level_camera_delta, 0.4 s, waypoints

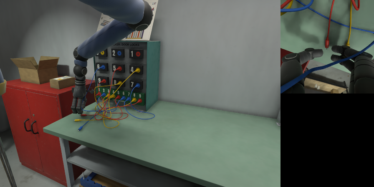R -377 430 944, -11 99 0, -2 0 -100, 22, tips 0 -23 158, 15 21 160, -15 22 160. Base. Camera 464, 0 31 95, 100 -1 0

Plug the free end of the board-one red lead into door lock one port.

R523507500500501500500t500500500i500500500m500500501 B500500500
